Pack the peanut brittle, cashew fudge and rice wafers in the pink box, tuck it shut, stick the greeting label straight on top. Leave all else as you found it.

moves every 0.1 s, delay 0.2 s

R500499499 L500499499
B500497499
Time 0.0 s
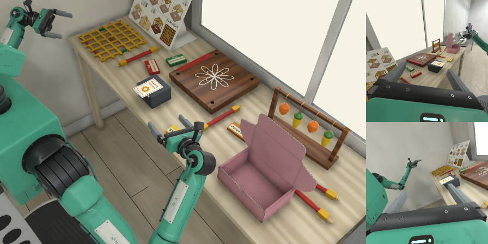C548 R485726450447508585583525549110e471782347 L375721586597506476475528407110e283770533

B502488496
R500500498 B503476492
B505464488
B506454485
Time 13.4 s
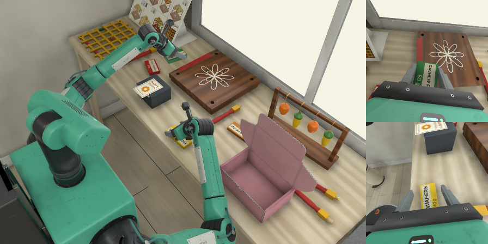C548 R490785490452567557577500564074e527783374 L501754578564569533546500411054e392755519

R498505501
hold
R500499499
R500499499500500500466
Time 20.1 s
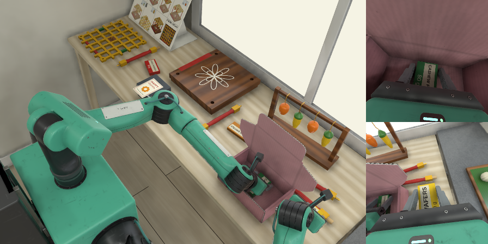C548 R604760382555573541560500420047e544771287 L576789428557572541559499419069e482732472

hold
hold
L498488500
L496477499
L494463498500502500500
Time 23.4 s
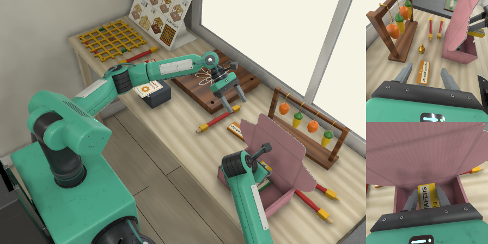C548 R571762424556571542560500420047e558763320 L557757495553564444428499431076e436737515

hold
L500499499
R500499499
L500499499
hold
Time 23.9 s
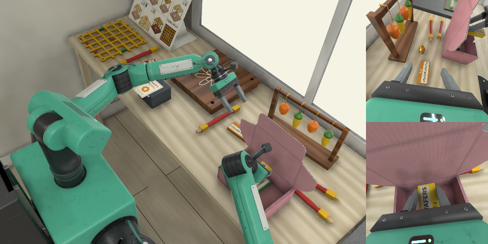C548 R571762424556571542560500420047e558763320 L557757495553564445428500431076e436737515

hold
R505506507
R510514514499500501500
R510524513
R506529508499499500500
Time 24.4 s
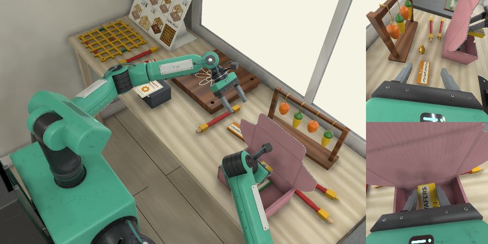C548 R573764426556571542560500420047e557764322 L557757494553564445428500430076e437737515

R502533503
R500534501
R500529499
R499522499
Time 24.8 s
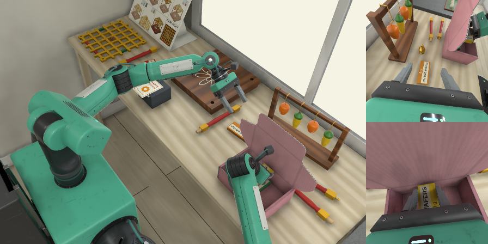C548 R576776429555572541560500420047e554769320 L557757494553564445428500431076e437737515

R499512499
R499504500500500500516
hold
hold
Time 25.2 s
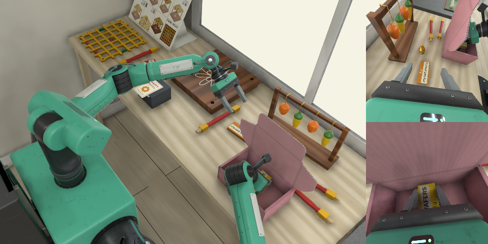C548 R575784429556572542560500420048e553771318 L557757494553564445428500430076e437737515

R499498499
hold
hold
hold
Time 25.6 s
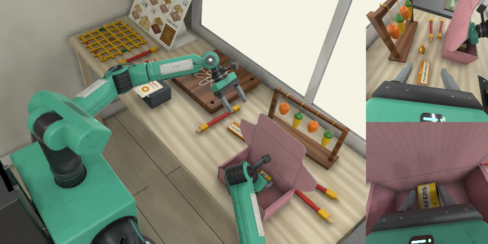C548 R575784429555572541560500420063e553771318 L557757494553564445428500431076e437737515

L504510495
L509523490
L514537484501501500500
L516544481
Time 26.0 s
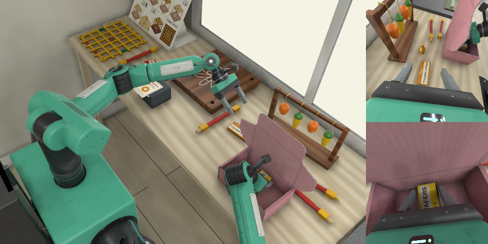C548 R575784429555572541560500420063e553771318 L559761493553564444428499430076e438739514

L515544481
L514538483
L511531486
L509526489
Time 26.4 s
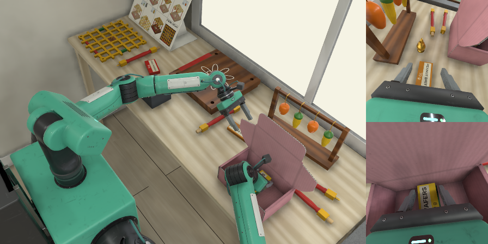C548 R575784429555572541560500420063e553771318 L566779485553564444428500431076e444747508

L507519492
L505513494
L502506496
hold
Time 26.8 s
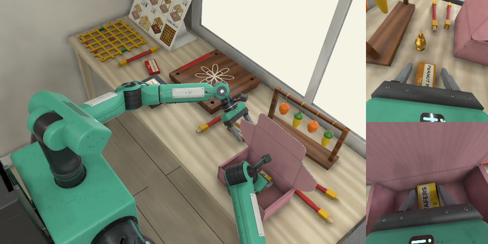C548 R575784429555572541560500420063e553771318 L569788482553564445428500431076e447751505

hold
L499499500500500500466
L499499500
hold
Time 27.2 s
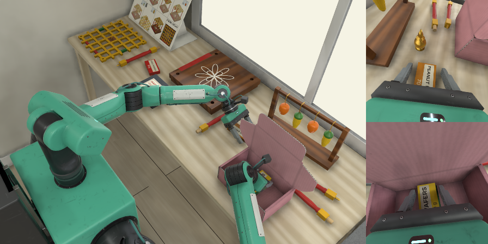C548 R575784429555572541560500420063e553771318 L569789481553564445428500431071e447752504

hold
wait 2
R498488499 L499488500500500500490
R498476497 L497477499500499500500
R499464492 L487469492501494500500
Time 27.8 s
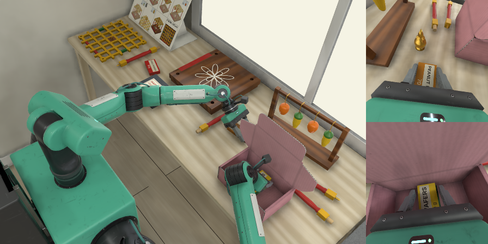C548 R575784429555572541560500420063e553771319 L569789481553564445428500431049e447751504

R502461484 L475471484501488501500
R511466470 L464476477501484501500
R520477457 L457482473500483501500
R527486450 L454487470500482501500
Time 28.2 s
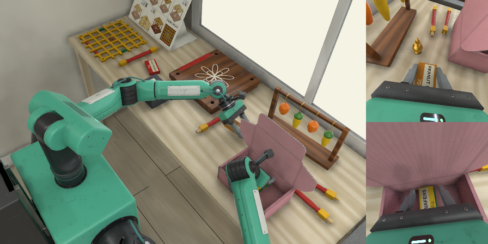C548 R576770425555572542560500420063e556765315 L563778477558565452436500423049e435746513

R529490450 L454489469500483501500
R533494452 L453490469500482501500
R534501455e490481451 L455491469500482501500
R537511460e489482457 L458490468501481501500
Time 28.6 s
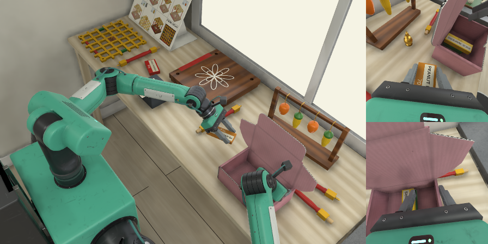C548 R587765404555572542560500420063e554757293 L543772465568566468457500410049e419742520

R538518464 L462489467501481501500
R532519471 L471487467501480501500
R523514478 L483485469501479501500
R512507488 L502481472501479501500
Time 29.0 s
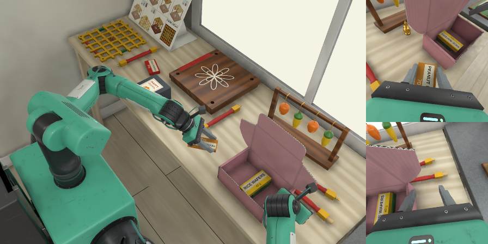C548 R602770388555572541560500420063e549751277 L526768452573567487483500402049e419744520

L521479473501480501500
L538481477501482501500e572493466
L546483478501483500500e568490463
L550486479501482499500e564490458
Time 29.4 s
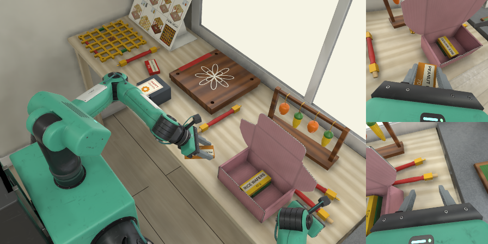C548 R607773384555572542560500420063e548750275 L529761441573568508511501401049e443745510

L550490478501481498500e559483456
L549496478501481498500e554468457
L547500479501481497500e549457456
L544505483500481497500e541457457
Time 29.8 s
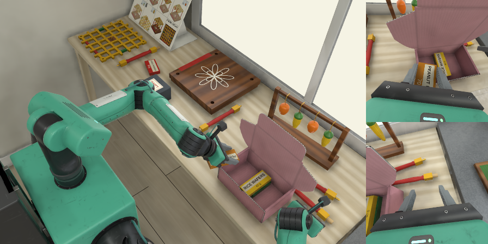C548 R607773384555572541560500420063e548750275 L550757432569567528536501407049e468736492

L541508489500483497500e532469459
L530510498500489499500e521488469
L518509504500495500500
L507505505
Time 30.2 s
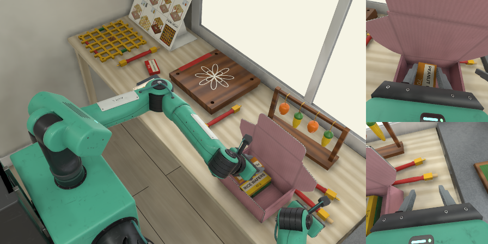C548 R607773384555572541560500420063e548750275 L569760425562565545559500419049e481723476

hold
R499499500
hold
hold
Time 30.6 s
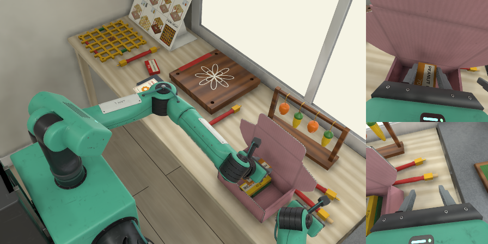C548 R607773384555572541560500420063e548750275 L572762426561565546560500420049e482724475

hold
L498499501
R498498501
hold
hold
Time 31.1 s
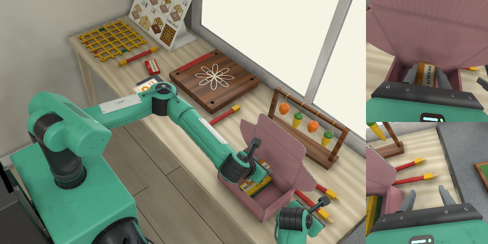C548 R607773384555572541560500420063e548750275 L572762426561565546560501420049e482724475

hold
L504505502500500499500
L510511505500501499500
L511519505500501499500
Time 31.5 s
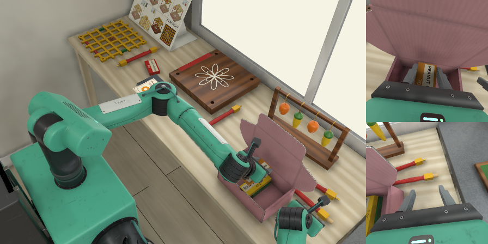C548 R607773384555572541560500420063e548750275 L572762426561565546560500420049e482725475

L508523504500501499500
L503526502
L500525501
L498522500
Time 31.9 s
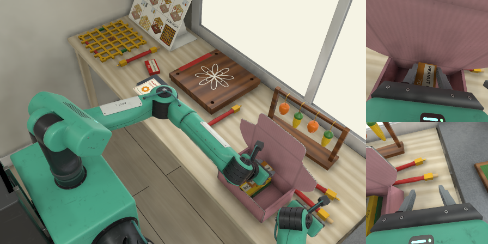C548 R607773384555572541560500420063e548750275 L576771428562564546560500420049e482730474

L499516500
L499508500
L499503500500500500515
hold
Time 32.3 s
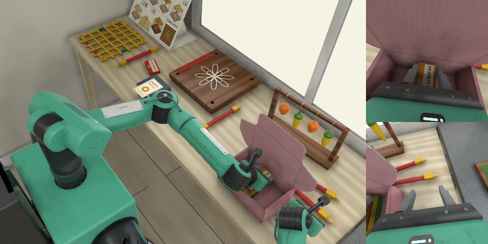C548 R607773384555572541560500420063e548750275 L577779428562564545559500420049e482734473

hold
hold
hold
hold
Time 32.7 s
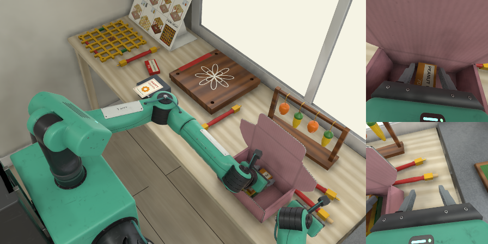C548 R607773384555572541560500420063e548750275 L577780428562564545559500420064e482734473

R498495501499496500479 L497489499
R498491503497491500500 L496477498
R497486504494486501500 L493464498500502500500
R497485504493484501500 L490458498500505501500
R497483505493483501500 L485455498500511503500
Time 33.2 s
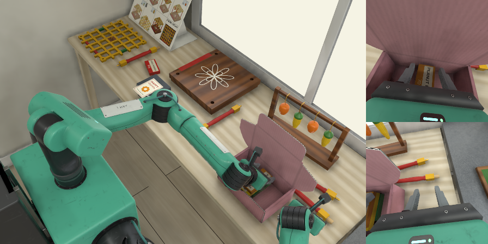C548 R607770385550575544569497428042e549748275 L575772427562564545558500419064e482730474

R497482505492482501500 L480457499500516505478
R496481505492482501500 L476460500500518505500
R496481505492482500500e506497508 L476463503500518505500e479477529
R497480505492482500500e510493515 L477464506499519505500e476478529
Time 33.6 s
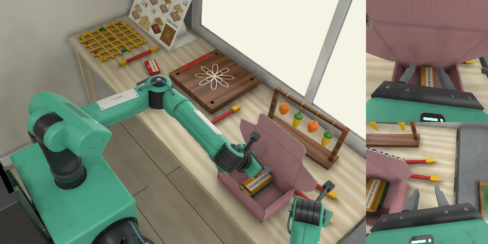C548 R606764387537580547585491448042e553745279 L568755427567567532541503409042e476720484

R498479505492483501500 L478467510499519505500
R498478505492483501500 L479471515499519505500
R497477505492483501500 L480471519499519504500
R497476505492483501500 L481473523499519504500
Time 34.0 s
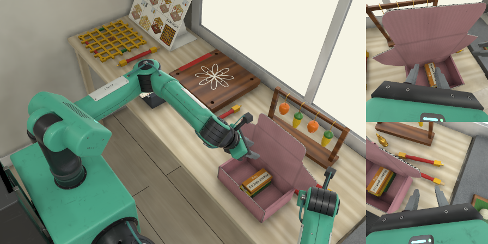C548 R605755389524586545595488473042e557742285 L559741431568572514515505401042e465712497

R497476505492483501500 L482475525499519503500
R498476506492483500500 L483480527499519503500
R499476506492483500500 L485484527499519503500
R500477507492483501500 L488489528499519503500
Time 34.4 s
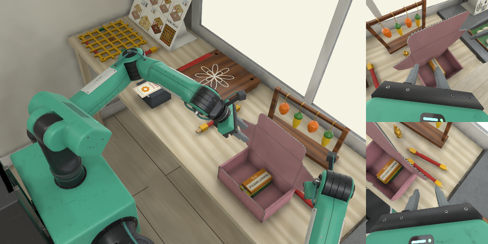C548 R605746391512591539599487499042e562737295 L552731441566575495487504401042e452710508

R500479507492482501500 L490494528499519502500
R499481508492482501500e509480528 L493500528499519502500
R498482509493483501500e508475525 L495505528499519502500
R498484509493483501500e506474522 L497509528499520502500
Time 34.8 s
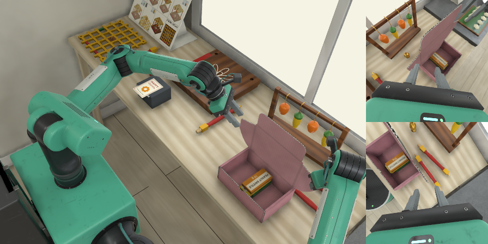C548 R605738394501595530596491526042e566730306 L548728453560577477461502408042e441713515

R497487509493483501500e505475522 L499513528500520501500
R497490509493483502500e504475522 L500516527500520501500
R497493508493483502500e503477521 L501519526500519501500e502511499
R497500506495488501500e501485513 L503520523500519501500e509514495
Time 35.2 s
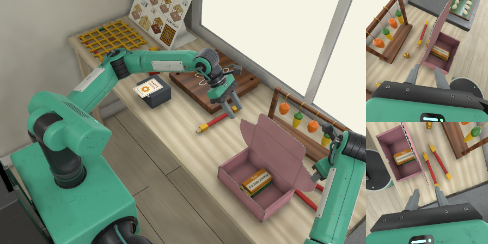C548 R605732398492598520587497549042e568720314 L549733465549578461437501422042e439720516

R497507503498494500500e500495506 L504522518500518501500e514516492
R498507501e500500501 L504520508500512501500
L504514499501505501500
L502507496501502500500
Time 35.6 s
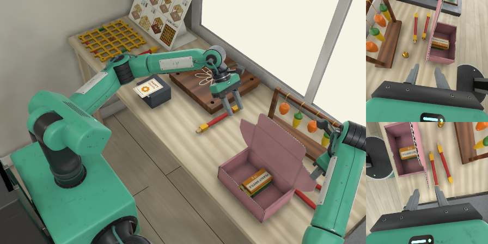C548 R604734400489598514581500559042e568716317 L551742472538578450421499439042e442725514

hold
L499499500
R499499500
R499500500 L499500499
R497506504499499499500e500497503 L501505494500499500500
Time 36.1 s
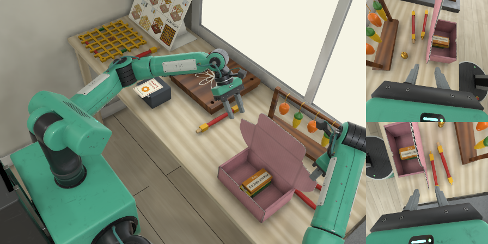C548 R604734400489598515581500559042e568716317 L552744471537579450419500441042e443726514

R495513508499498499500e500497503 L504513489500498501500
R494522508e500504501 L508520486
R495528506e501511499 L511523485
R496526504 L510521486
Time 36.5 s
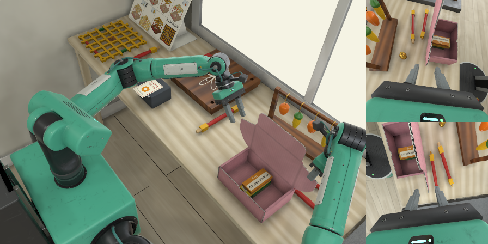C548 R603740402490599513580500560042e568715316 L554749468537579451420499439042e445728512

R496519503 L507516489501500499500
R497510501 L502509494
L500502497
R499499500
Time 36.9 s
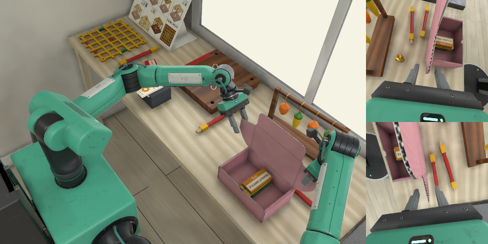C548 R602749404489599513580500560042e568719315 L557757463537579451420500439042e448731510

R499499500500500500460 L499498500500500500460
L499499500500500500460
L499499500500500500472
hold
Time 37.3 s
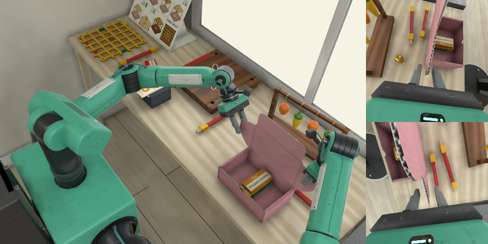C548 R602749404489599514580500560016e568719315 L557756463537579451420500439006e448731510

hold
hold
R497498499500505499500 L497499499500495500500
R495498498500510499500 L495499497500489500500
R493498497500515500500 L493499495500484500500
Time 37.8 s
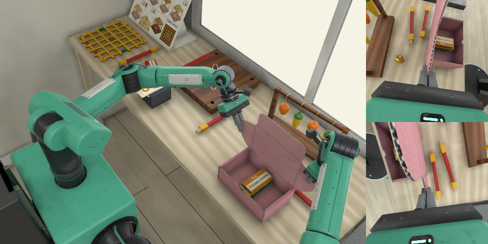C548 R602749404489599514580500560002e568719315 L557756463537579451421500439002e447731511

R493499497500518500500 L493499494500482500500
R493499497500519500500 L493499493500481500500
R492499497500519500500 L493499493500481500500
R492498497500519500500 L494499492500481500500
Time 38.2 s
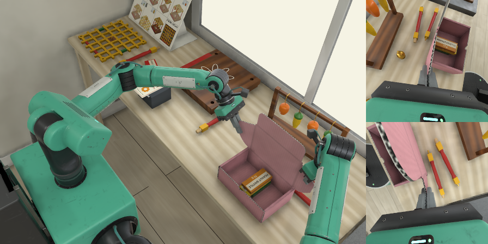C548 R600749402493599516591500541002e568720311 L555756461548579461437500422002e442730514

R492498498500520500500 L495498492500481500500
R492498499500520500500 L495499492500481500500
R492499500500519500500 L496499492500481500500
R492499500500519500500 L497499491500481500500
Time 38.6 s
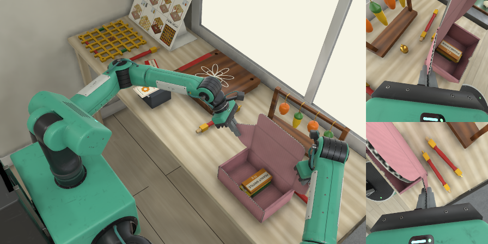C548 R597749401498598517599500514002e567720308 L553756457557579475460500408002e441728515

R492499500500519500500 L497498491500481500500
R492498500500519500500 L498498490500481500500
R491499501500519501500 L499498490500481500500
R491499502499519501500 L499498490500481500500e519494489
